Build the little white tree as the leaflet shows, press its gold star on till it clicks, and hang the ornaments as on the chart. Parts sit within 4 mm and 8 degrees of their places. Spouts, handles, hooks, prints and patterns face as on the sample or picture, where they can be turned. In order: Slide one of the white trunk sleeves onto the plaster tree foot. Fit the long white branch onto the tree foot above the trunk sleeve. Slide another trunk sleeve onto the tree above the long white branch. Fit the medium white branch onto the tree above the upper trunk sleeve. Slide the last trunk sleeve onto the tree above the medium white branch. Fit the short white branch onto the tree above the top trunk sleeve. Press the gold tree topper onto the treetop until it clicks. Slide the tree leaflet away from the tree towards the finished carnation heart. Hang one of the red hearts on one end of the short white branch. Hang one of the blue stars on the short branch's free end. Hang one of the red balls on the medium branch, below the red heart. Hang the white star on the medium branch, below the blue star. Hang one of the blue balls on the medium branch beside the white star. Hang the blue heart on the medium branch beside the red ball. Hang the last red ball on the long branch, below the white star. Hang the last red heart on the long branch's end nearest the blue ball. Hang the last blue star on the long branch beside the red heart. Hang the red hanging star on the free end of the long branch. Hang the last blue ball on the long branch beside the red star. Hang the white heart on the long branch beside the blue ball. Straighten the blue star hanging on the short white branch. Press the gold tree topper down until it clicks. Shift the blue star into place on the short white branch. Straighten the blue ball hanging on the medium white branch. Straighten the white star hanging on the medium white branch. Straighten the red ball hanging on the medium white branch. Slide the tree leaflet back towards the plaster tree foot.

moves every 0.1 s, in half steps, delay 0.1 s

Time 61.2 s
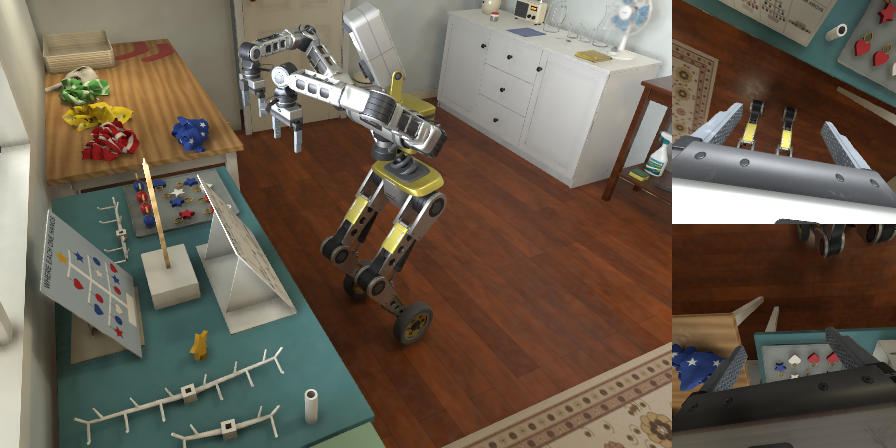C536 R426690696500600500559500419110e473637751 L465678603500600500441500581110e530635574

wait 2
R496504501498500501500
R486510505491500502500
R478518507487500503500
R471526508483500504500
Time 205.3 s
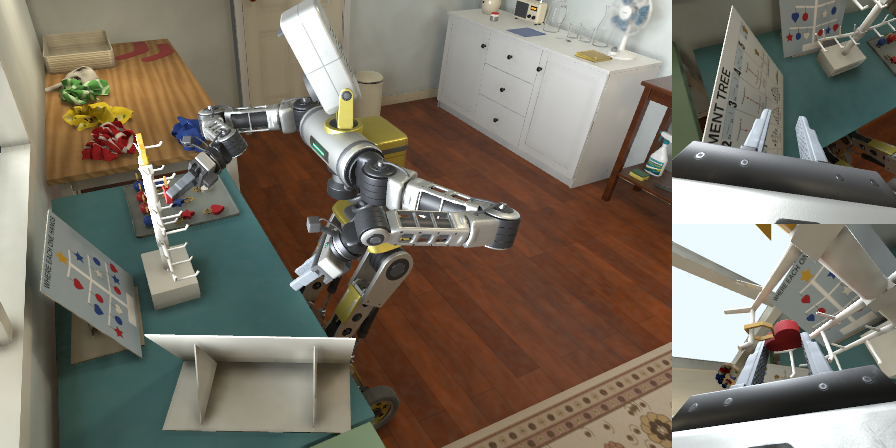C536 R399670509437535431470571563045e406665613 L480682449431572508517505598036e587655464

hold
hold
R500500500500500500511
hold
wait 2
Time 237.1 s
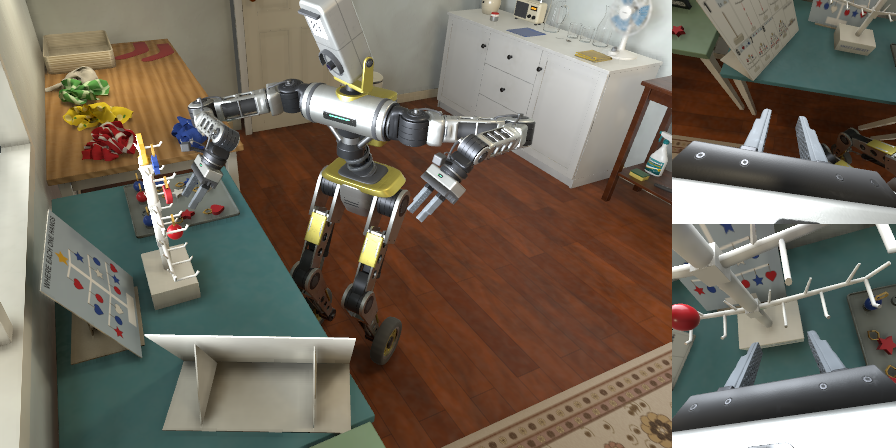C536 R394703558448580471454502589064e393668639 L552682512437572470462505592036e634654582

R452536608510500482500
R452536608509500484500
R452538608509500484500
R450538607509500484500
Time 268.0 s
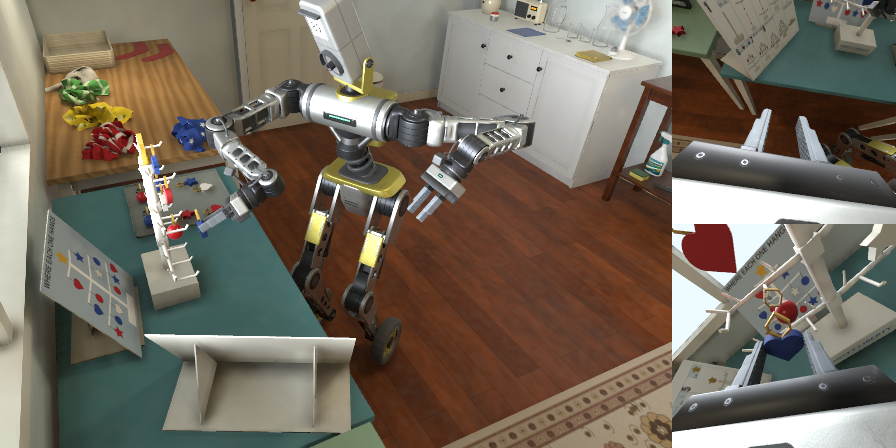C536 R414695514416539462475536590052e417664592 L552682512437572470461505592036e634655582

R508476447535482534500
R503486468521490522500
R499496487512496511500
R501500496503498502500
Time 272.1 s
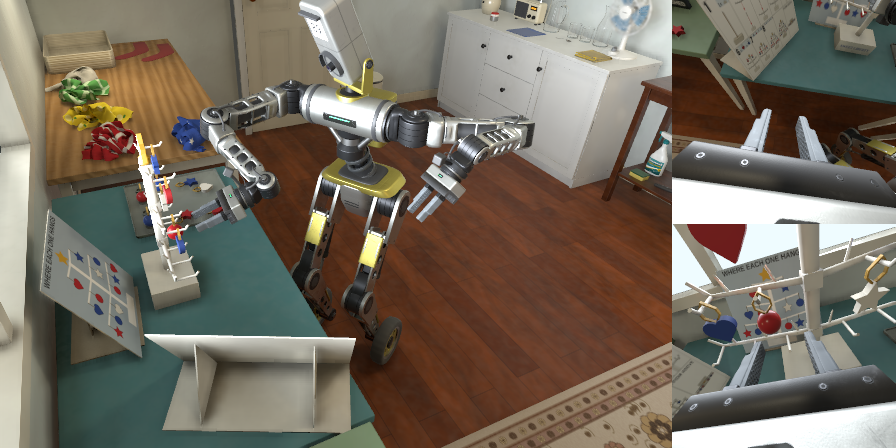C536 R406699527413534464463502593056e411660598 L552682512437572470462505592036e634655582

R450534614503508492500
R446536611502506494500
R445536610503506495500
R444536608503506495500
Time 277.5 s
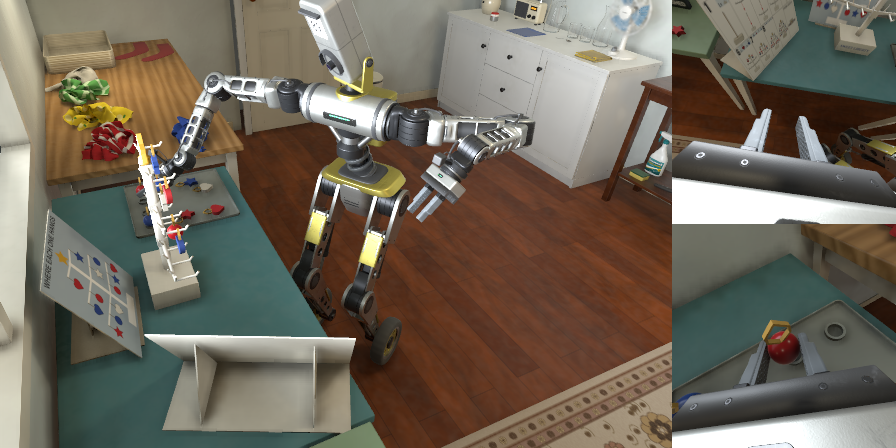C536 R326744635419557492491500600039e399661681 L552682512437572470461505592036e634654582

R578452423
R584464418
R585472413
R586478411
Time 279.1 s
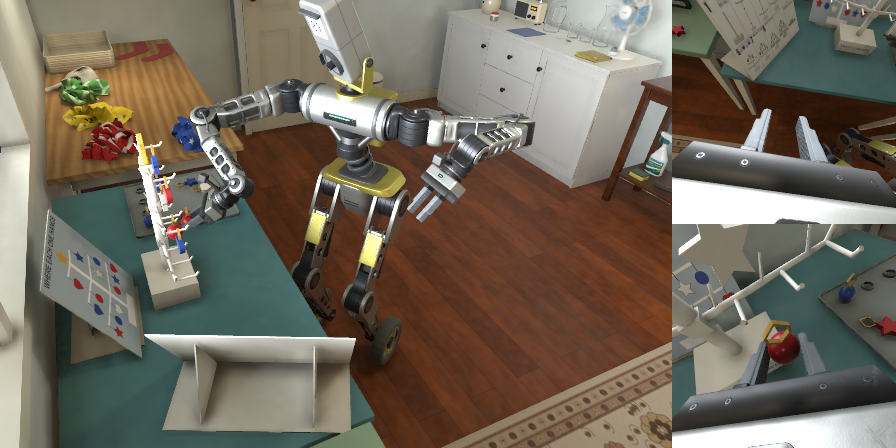C536 R389725558419558493491500600039e398670620 L552682512437572470461505592036e634654582

R499498484
hold
R499500502
hold
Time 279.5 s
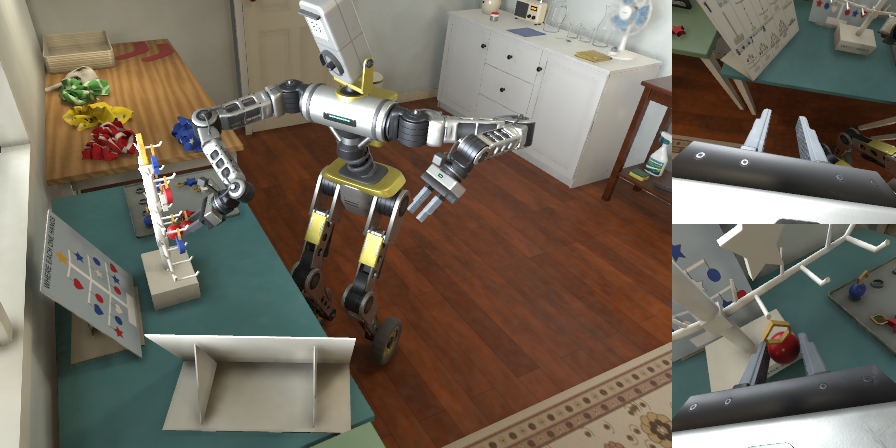C536 R389725553419558492491501600039e400669616 L552682512437572470461505592036e634655582

R497500500
R492500497500502500500
R483502493
R475504490
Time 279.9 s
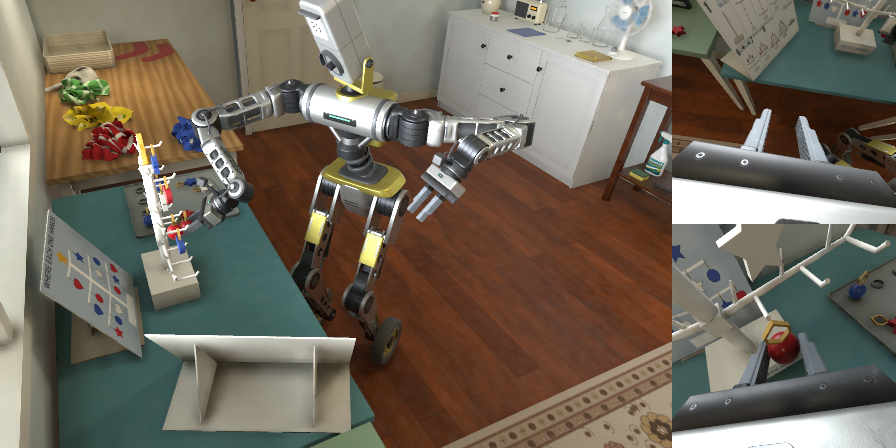C536 R388725553419557492491501600039e400669616 L552682512437572470461505592036e634655582

R470508487
R469510485
R471514485502500501500
R475516487
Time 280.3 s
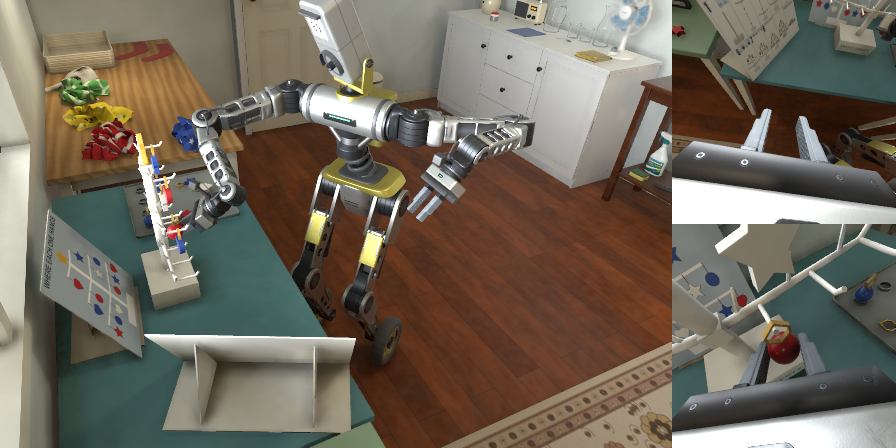C536 R383726550419558493492500600039e400669616 L552682512437572470461505592036e634655582

R480514491500500500500
R487512494
R494508498
R498506499
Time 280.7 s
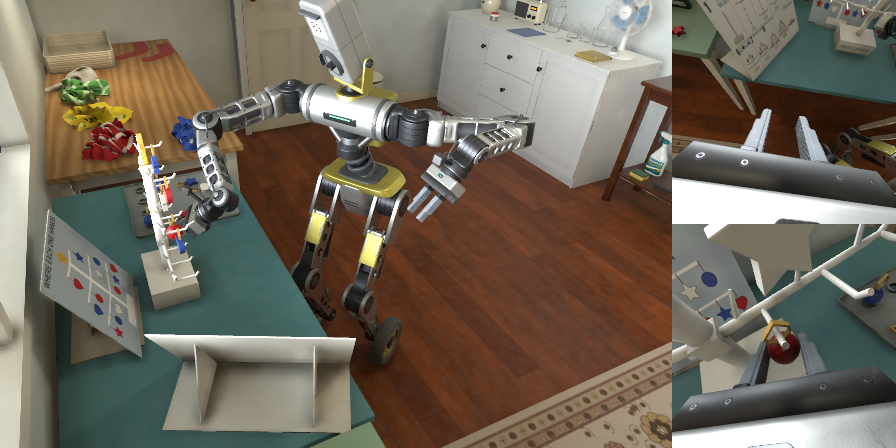C536 R378729548418557493492500600039e401671615 L552682512437572470461505592036e634655582

hold
hold
hold
R500500500500500500513
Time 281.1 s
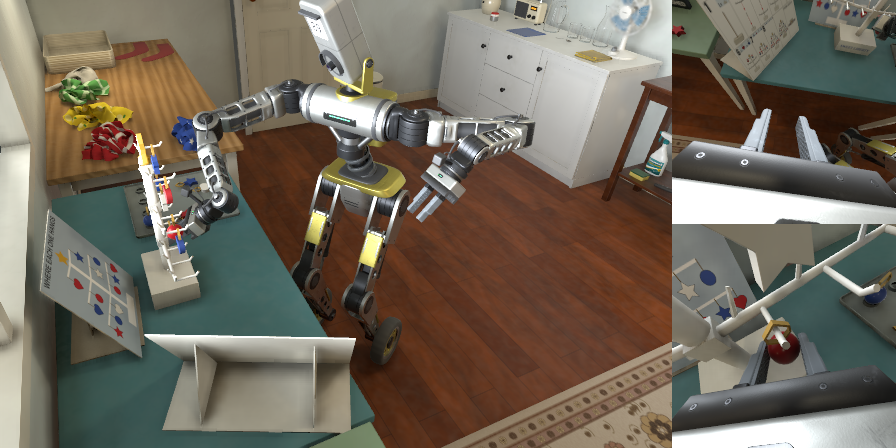C536 R378730548418557493492500600039e401671615 L552682512437572470461505592036e634655582

hold
hold
hold
hold
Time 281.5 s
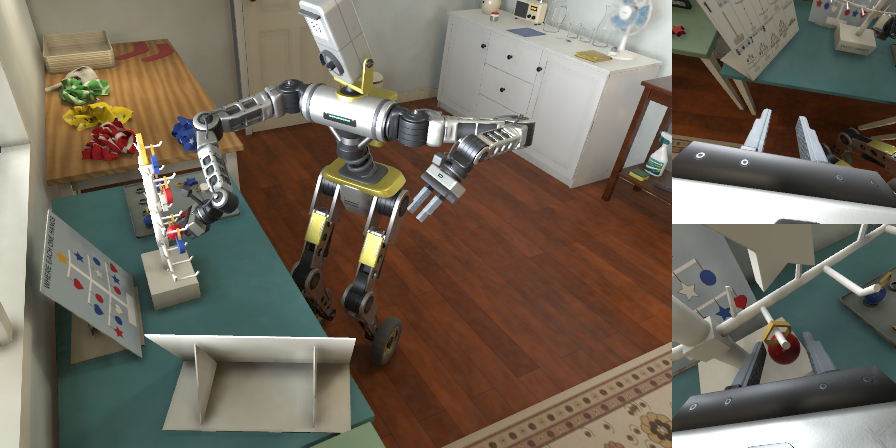C536 R378730548418557493492500600052e401671615 L552682512437572470461505592036e634655582

R502500501
R507496500
R516488501
R530480506502500497500
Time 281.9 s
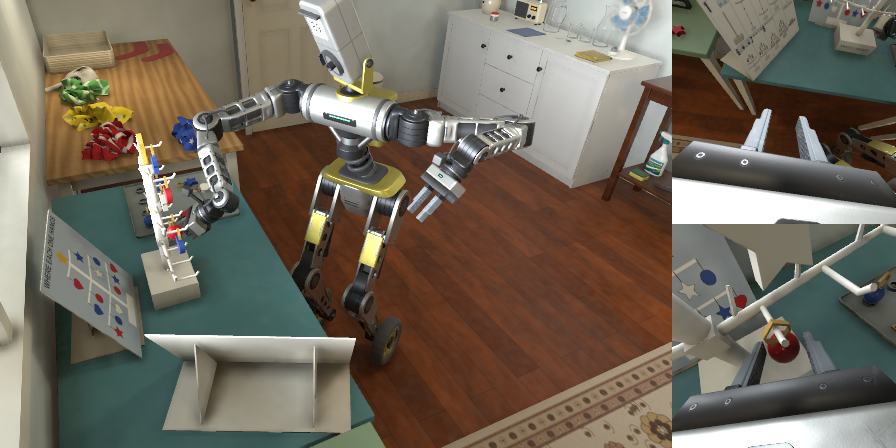C536 R379729548418557493492500600052e401671615 L552682512437572470461505592036e634655582

R546472518503498492500
R553474539505496482500
R552484568511492471500
R541496592514490463510
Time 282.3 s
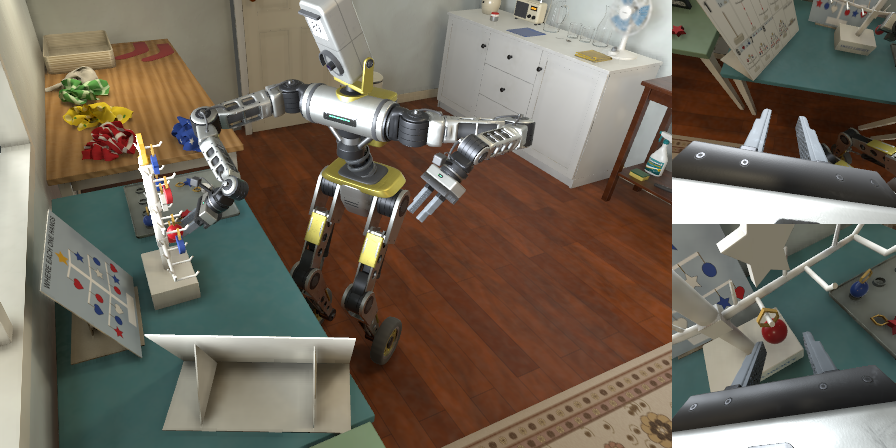C536 R389724554424565493489498599052e399668617 L553682512437572470461505592036e634655582

R528504610513490460500
R515512618513488460500e473480625
R506520621512488462500e485478633
R500524619512488462500
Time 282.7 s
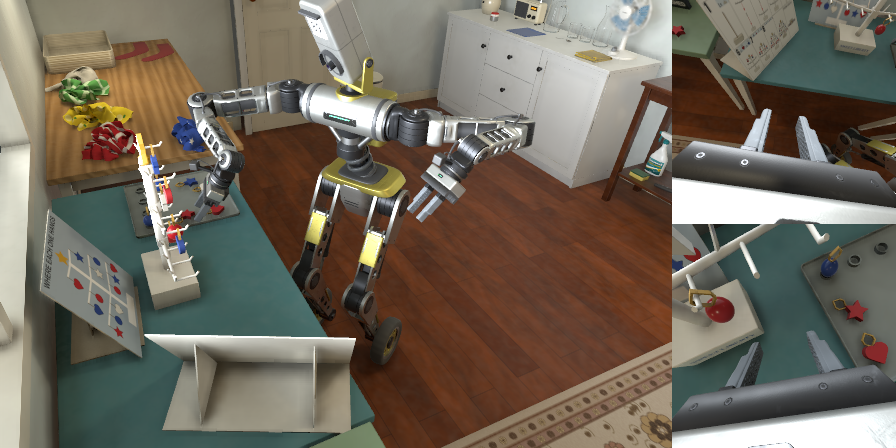C536 R394725577446584494479493598062e392665639 L552682512437572470462505592036e634655582

R498528618511488464500
R496530617508488464500
R497532615508488464500
R500534612508486461500
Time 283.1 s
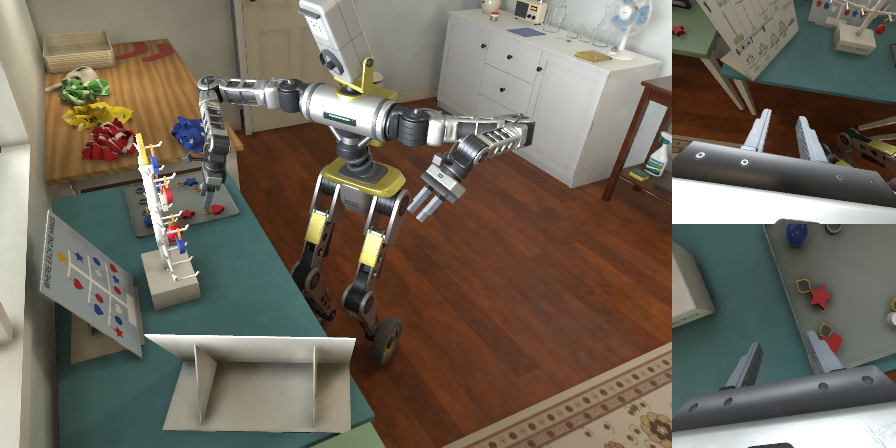C536 R393732602470595497468493595062e394661669 L552682512437572470462505592036e634654582

R504536606508486461500
R507532588506488467500
R506524558503490478500
R504514532502494487500
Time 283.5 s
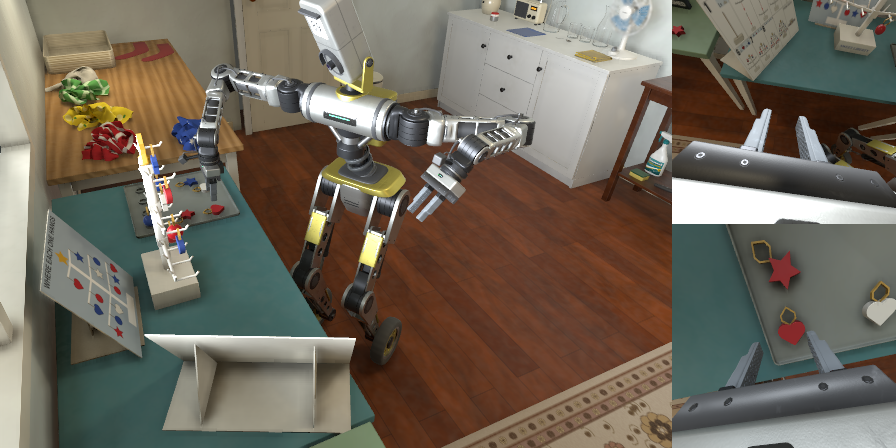C536 R394739623496600499459499591062e403657688 L552682512437572470461505592036e634654582

hold
hold
R500500500
hold
R500504500
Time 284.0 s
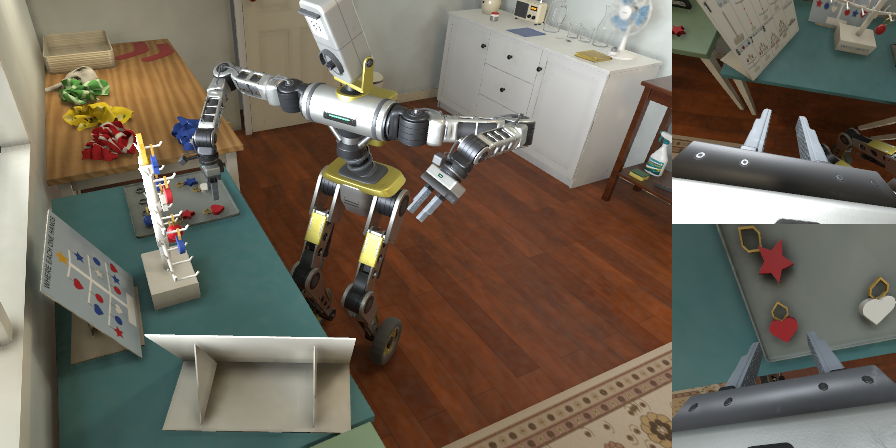C536 R395740625500600500457500590062e405656691 L552682512437572470461505592036e634654582

R500512500
R500526500
R500542500
R501552498
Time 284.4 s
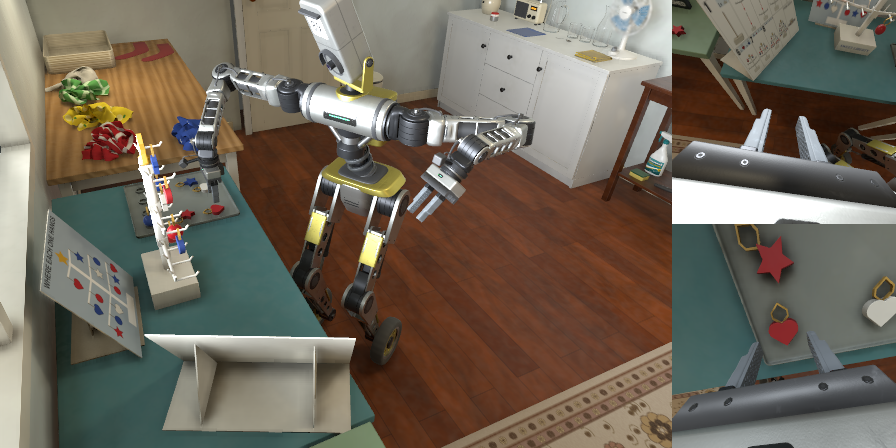C536 R395744625499600500457500590062e404656690 L552682512437572470461505592036e634654582

R501556498
R501550498
R500538500
R500526500
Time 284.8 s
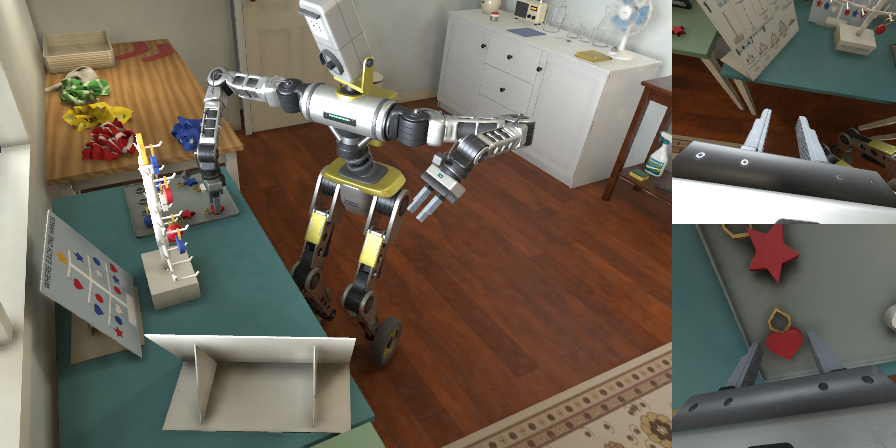C536 R395755625500600500457500590062e401659685 L552682512437572470461505592036e634654582

R500514500
R500506500
hold
R500500500501500498494
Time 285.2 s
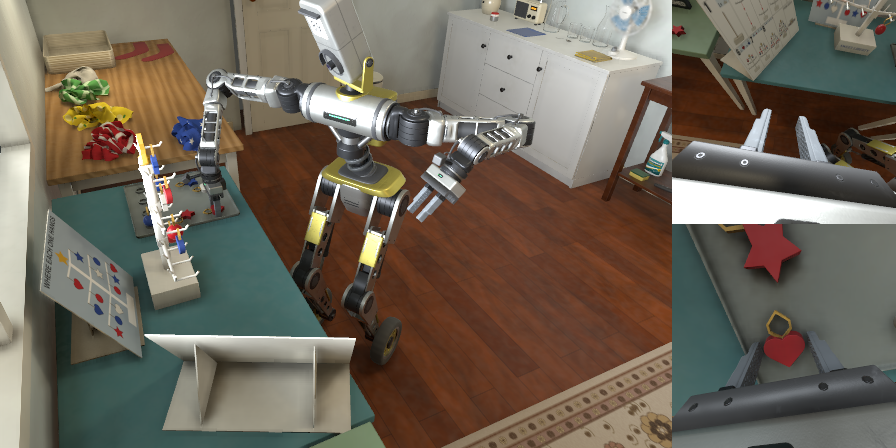C536 R395758625499600500457500590062e400660683 L552682512437572470461505592036e634654582

hold
R500498500500500500494
hold
R500500500500500500494
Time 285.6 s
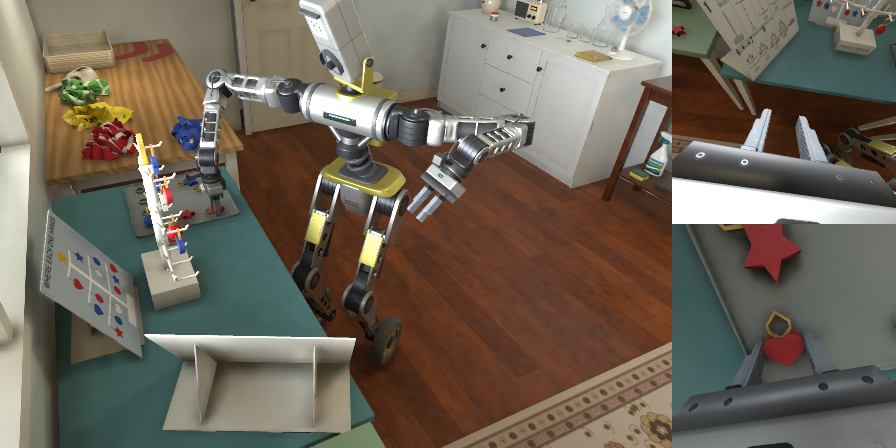C536 R395758625500600500457500590052e400660683 L552682512437572470461505592036e634654582

hold
R500496500500500500494
R500490500
R497474498497500505500
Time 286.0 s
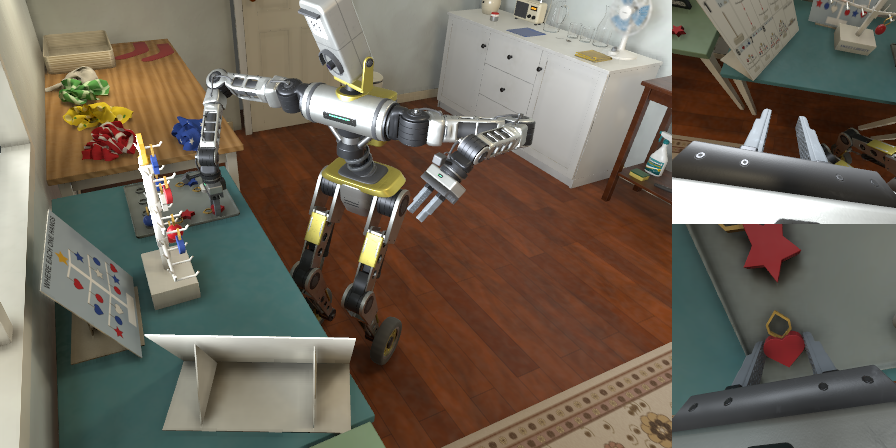C536 R395757625500600500457500590052e400660683 L552682512437572470461505592036e634654582

R495458494494500513500
R493446485490500522500
R489442478485500536500
R487444469481500545500e514494525
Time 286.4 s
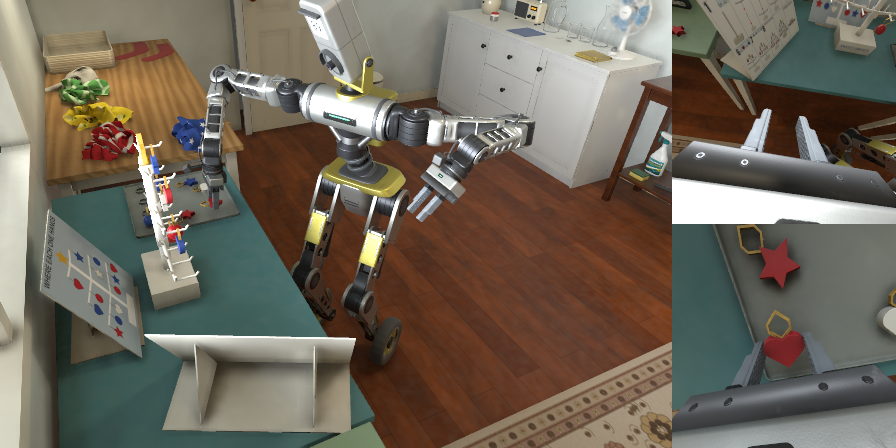C536 R394748623488599494457500590052e403657688 L552682512437572470461505592036e634654582

R486448464477500550500e510502514
R487450456474500550500
R486452454474500550500
R484456450474500550500
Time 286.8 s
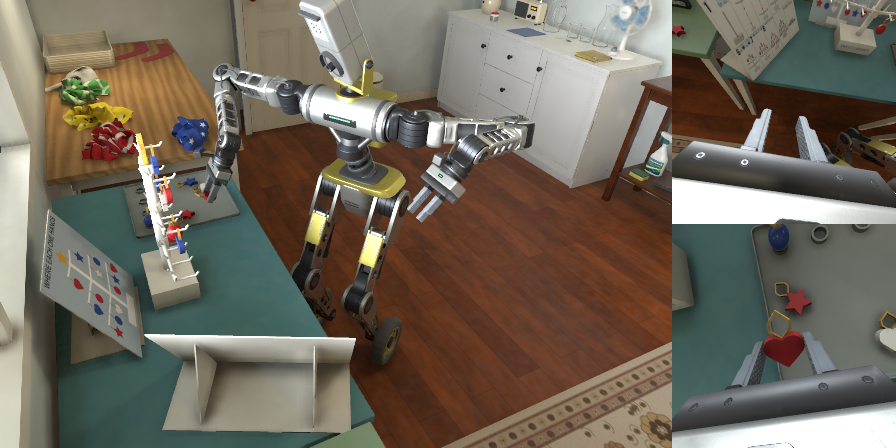C536 R391736615454586479457500590052e405657691 L552682512437572470461505592036e634655582

R483460447476500552500e471522448
R480462445476500552500e463526435
R476462444476500552500
R470460442475500553500
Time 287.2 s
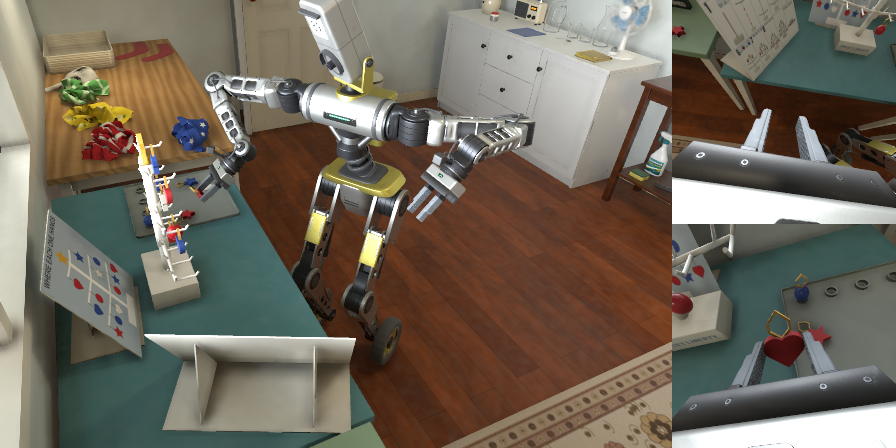C536 R387728604426558466458500591052e399661681 L552682512437572470461505592036e634654582

R467466445474500550500
R462468446474500550500
R456468447477500547500
R462474456481498541500
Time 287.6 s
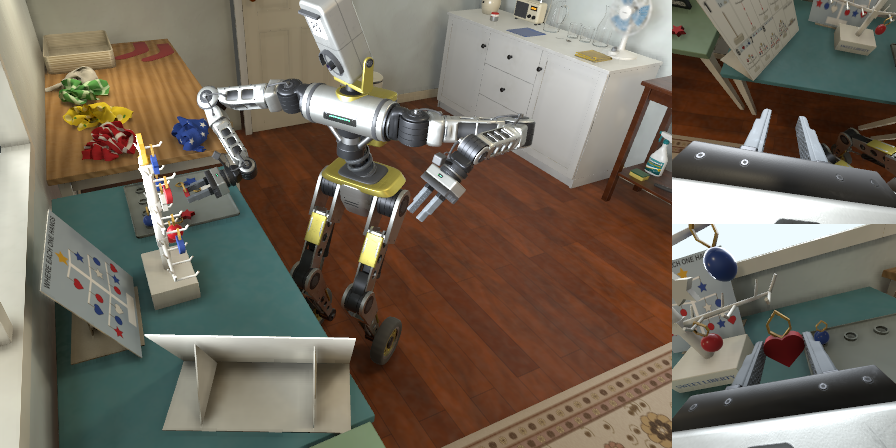C536 R380721592411520459458501591052e394669666 L552682512437572470461505592036e634655582

R471482472488498528500
R483492486494500515500
hold
R498498499499500502500
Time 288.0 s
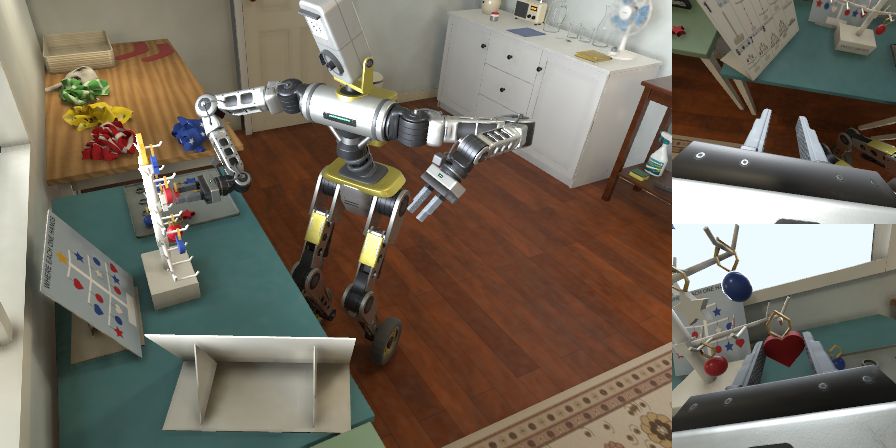C536 R374717587410500457457500590052e394673659 L552682512437572470461505592036e634655582

hold
hold
R497500498
R489502495
R478502490
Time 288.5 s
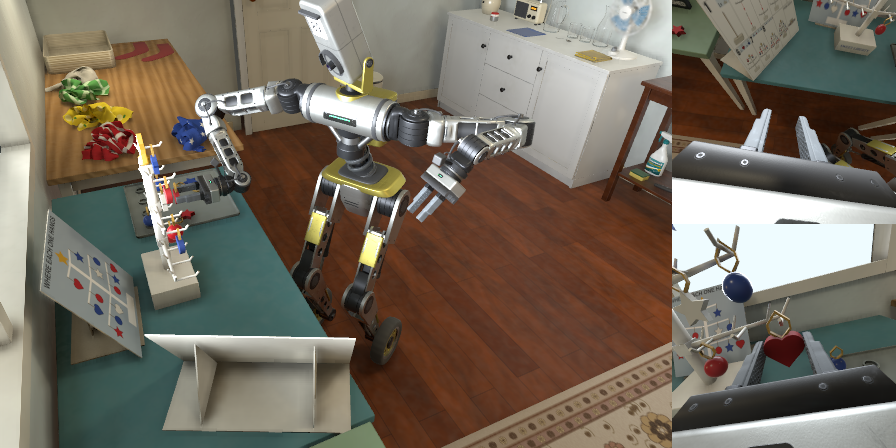C536 R374717586410500457457500590052e394673658 L552682512437572470461505592036e634655582

R470504487
R469508485
R470514484
R473516486
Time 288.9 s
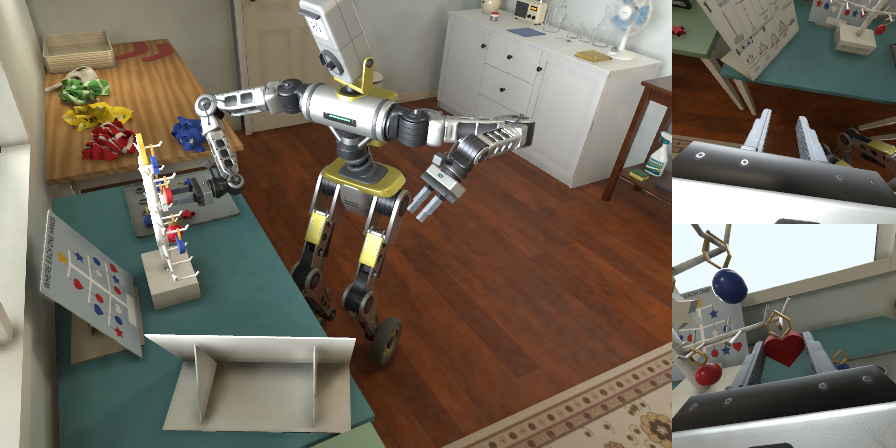C536 R368718584410500457457500590052e394673658 L552682512437572470461505592036e634655582

R476516488
R483512493
R491510496
R497508498
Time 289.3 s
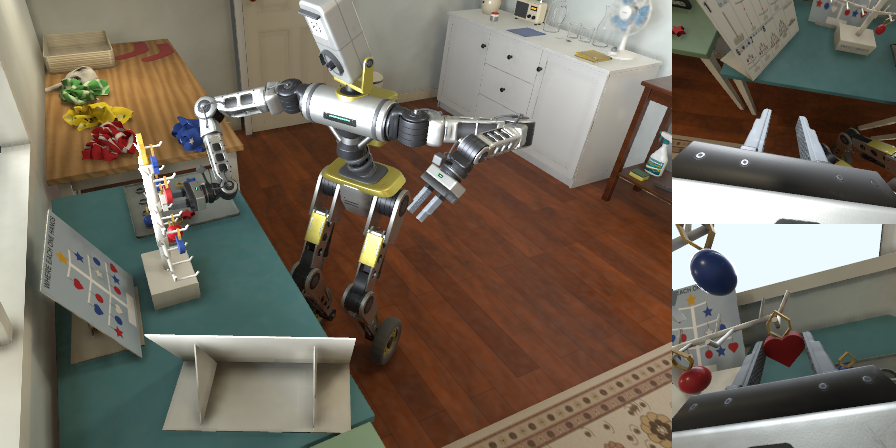C536 R363721581410500457457500590052e394674656 L552682512437572470461505592036e634655582

R500506500
hold
hold
hold
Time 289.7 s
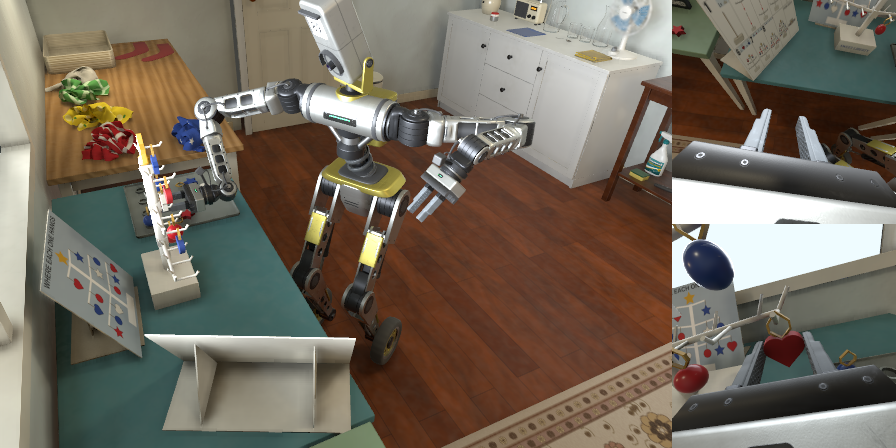C536 R363722581410500457457500590052e394675655 L552682512437572470461505592036e634655582

hold
hold
hold
R500500500500500500511
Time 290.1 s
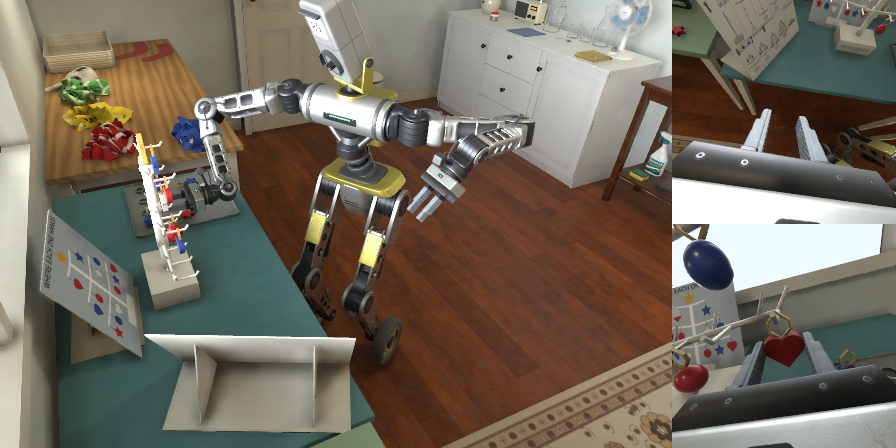C536 R363722581410500457457500590052e394675655 L552682512437572470461505592036e634655582

hold
hold
hold
hold
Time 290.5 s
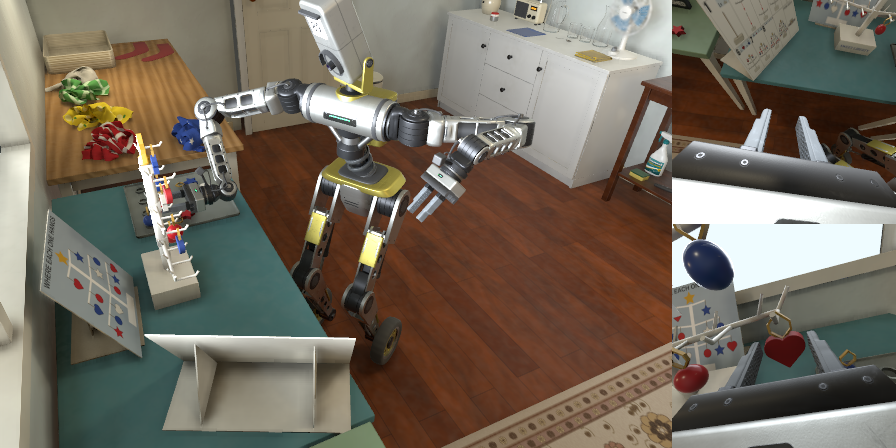C536 R363722581410500457457500590063e394675655 L552682512437572470461505592036e634655582

hold
R503500502
R514500508
R526500516501502498500
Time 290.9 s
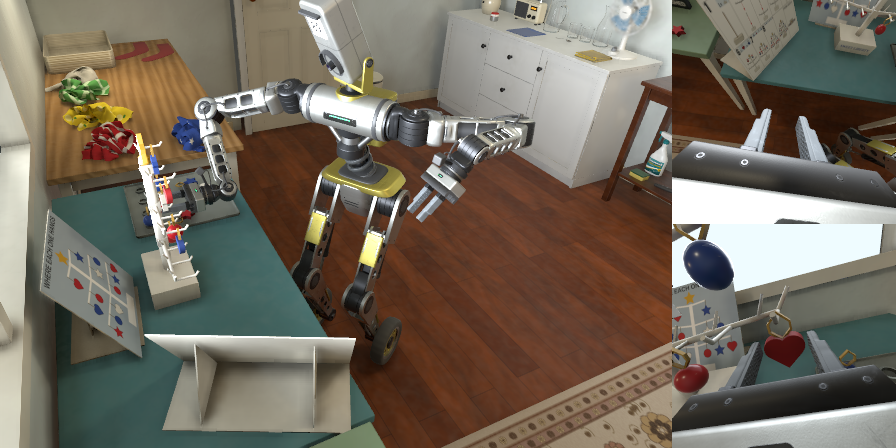C536 R363722581410500457457500590063e394675655 L552682512437572470461505592036e634655582

R533502533504504488500
R536504550509508477500
R525504569515512464500
R513506582518516454500
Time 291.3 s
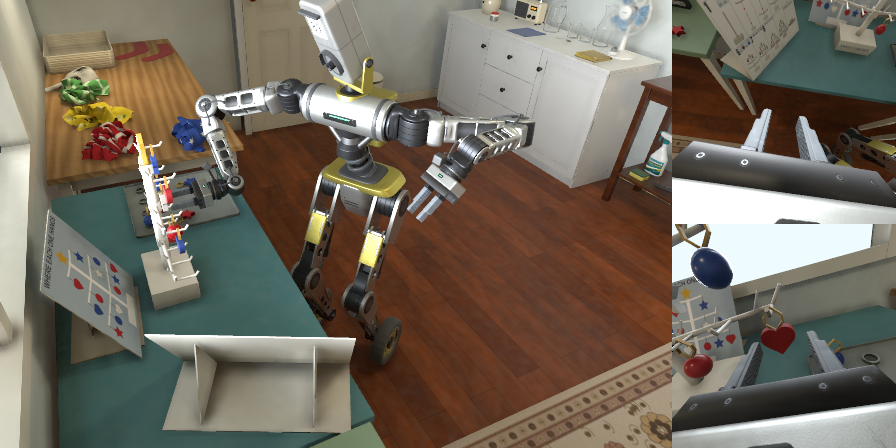C536 R370723588409509460460501592063e394673660 L552682512437572470461505592036e634655582

R502508594517518451500
R495510601517518448500
R488510608515518447500
R484512613513518446500
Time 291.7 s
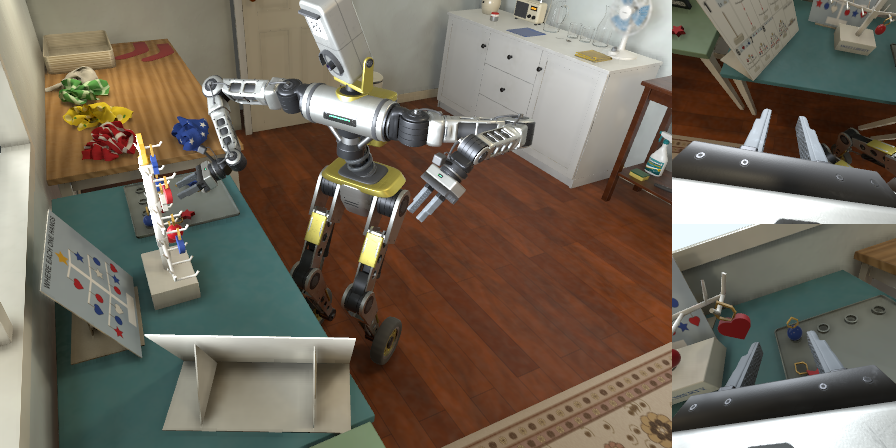C536 R371725607414545475472501596063e398662680 L552682512437572470462505592036e634655582

R481516618512518448500e572458599
R477518620511518446500e573470580
R478520622509520445500e564476562
R480522620506520446500
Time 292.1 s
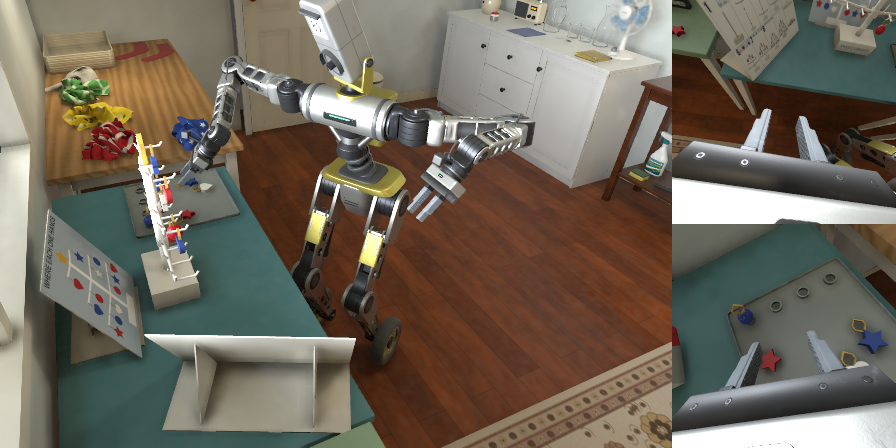C536 R367728632436577490485500599063e413653701 L552682512437572470462505592036e634654582

R482526617503518446500
R487532613503518446500
R495536604501520447500e500500500
R505538591498518450500e489510492
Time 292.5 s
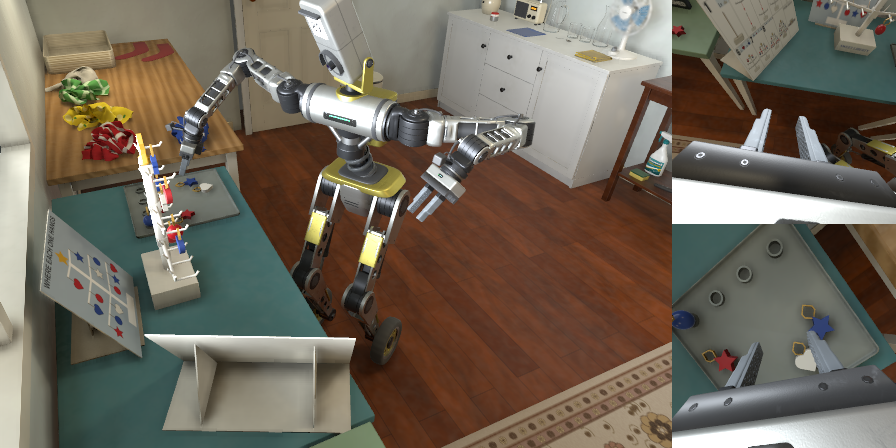C536 R362733658470595500500500600063e420648707 L552682512437572470461505592036e634655582

R507530563498512462500e487510491
R507520539498508474500e489510492
R505510518
R503504507500502497500
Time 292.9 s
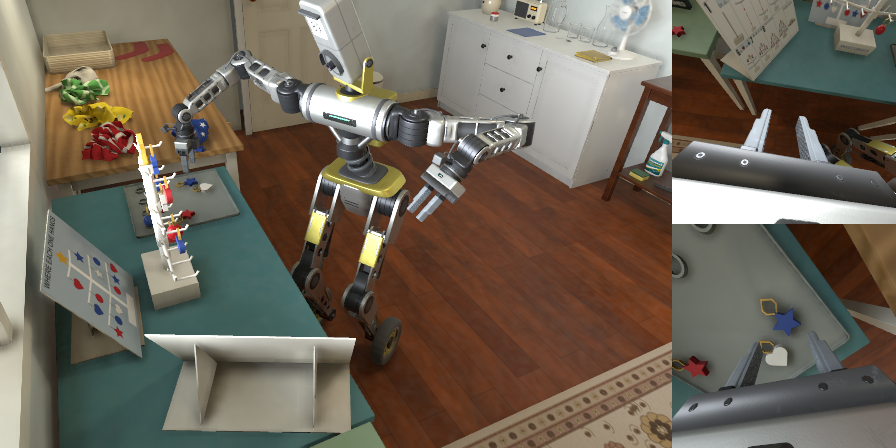C536 R363739672498600500510500600063e418650705 L552682512437572470461505592036e634655582

hold
hold
R500508500
R500520500
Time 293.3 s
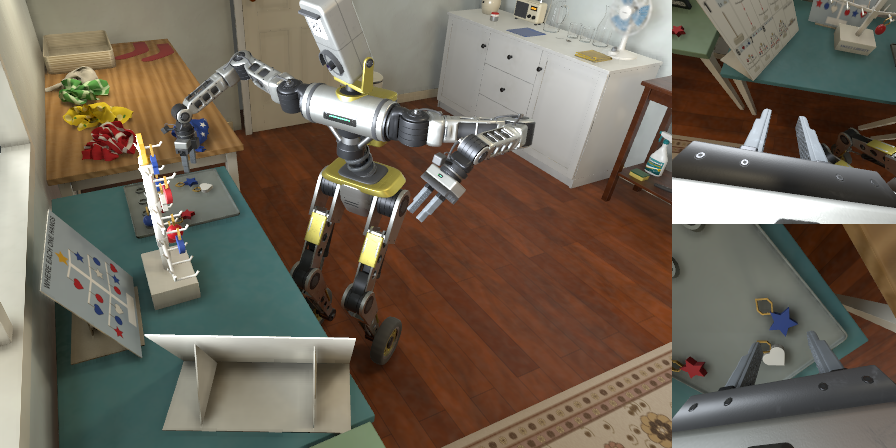C536 R363740673500600499511501599063e418650705 L552682512437572470461505592036e634655582

R501536498501502498500
R500548497
R500554497
R500552500
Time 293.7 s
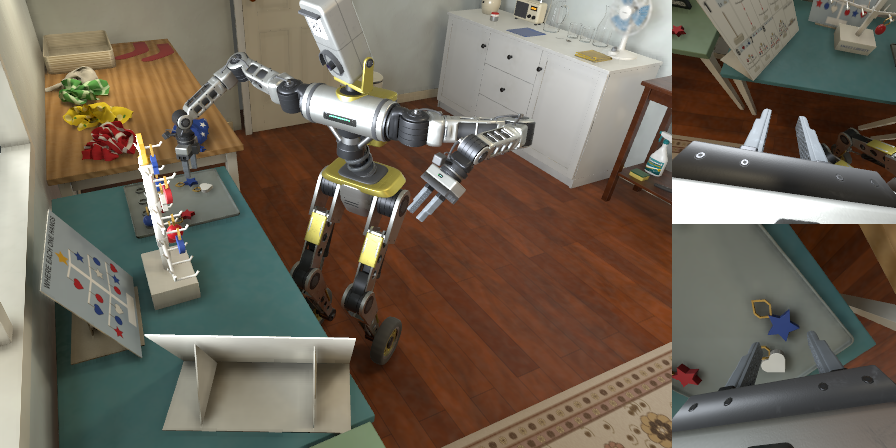C536 R364747673501600500512500599063e415651703 L552682512437572470461505592036e634655582

R502544501
R500532500
R500520500
R500510500
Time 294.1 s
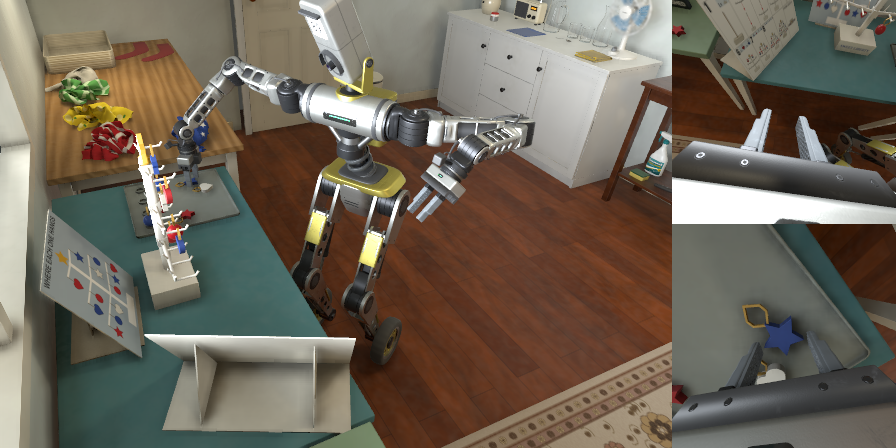C536 R364756673500600500512500599063e411654699 L552682512437572470461505592036e634655582

hold
R500500500500500500494
hold
R500500500500500500494
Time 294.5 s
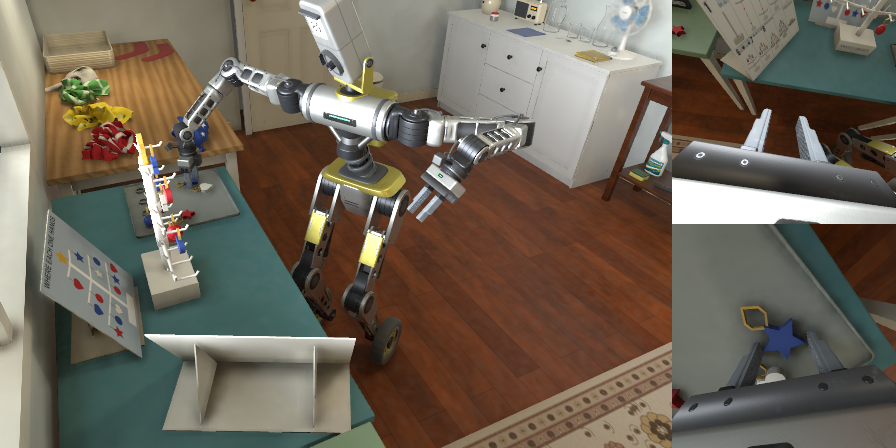C536 R364758673500600500512500599056e410654698 L552682512437572470461505592036e634655582

hold
R500498500500500500494
R500492500
R500484497500500503494
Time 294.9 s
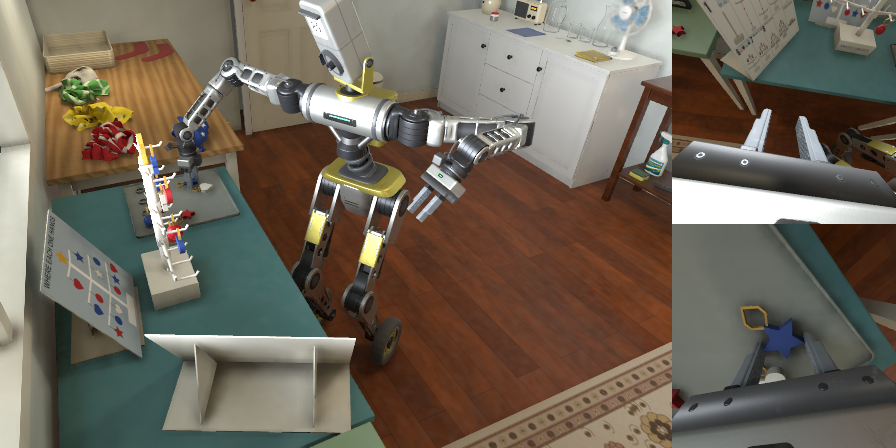C536 R364757673501600500512500599054e410654698 L552682512437572470461505592036e634655582

R499466484499502509500
R499452467499502516500
R502446438496500527500
R506446411494500537500e524490522
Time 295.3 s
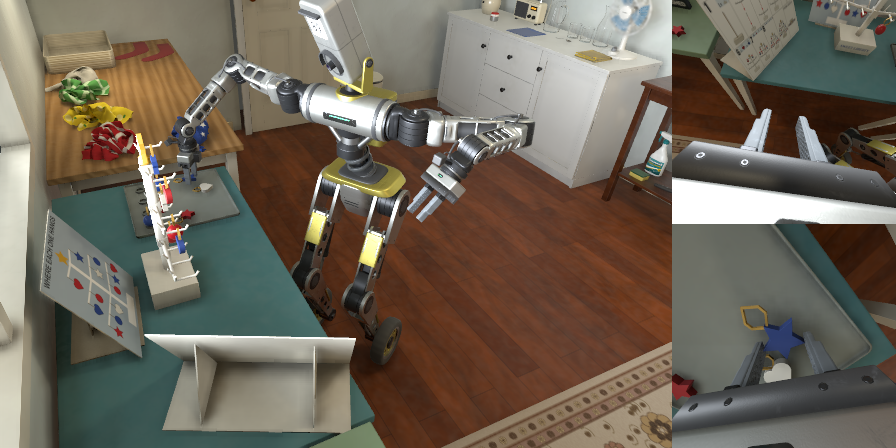C536 R363751669494600500512501599054e414652701 L552682512437572470461505592036e634655582

R515452395489500544500e517498514
R522460388486500544500e505506506
R529468386485498543500
R530472384482498543500
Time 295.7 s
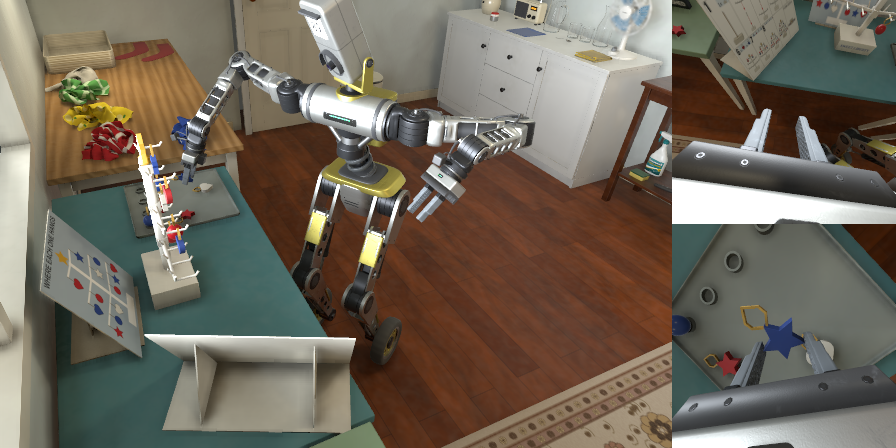C536 R366741649465594493510511599054e417651704 L552682512437572470461505592036e634654582

R534476385480498542500
R535476383477498543500
R532478381475498543500
R530478380473496545500
